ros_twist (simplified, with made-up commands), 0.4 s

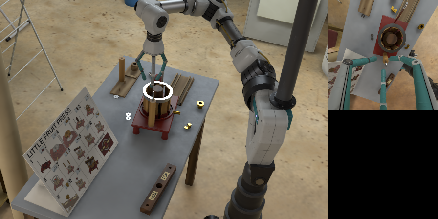R 448 -279 288, 1 -1 -100, -92 39 -1, 44, tips 0 -28 200, 25 14 199, -25 14 200. Base. Camera 417 1144 1378, -2 -75 -66, -100 -4 7

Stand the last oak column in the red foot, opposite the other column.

twist: {linear: {x: 0.112, y: -0.238, z: 0.002}, angular: {x: 0.00, y: 0.00, z: 0.06}}
gripper: {position: 0.044}
thumb: {thumb_x: 0.000, thumb_y: 0.000, thumb_z: 0.000}
index: {index_x: 0.000, index_y: 0.000, index_z: 0.000}
middle: {middle_x: 0.000, middle_y: 0.000, middle_z: 0.000}
cmd_vel: {linear: {x: 0.000, y: 0.000}, angular: {z: 0.000}}
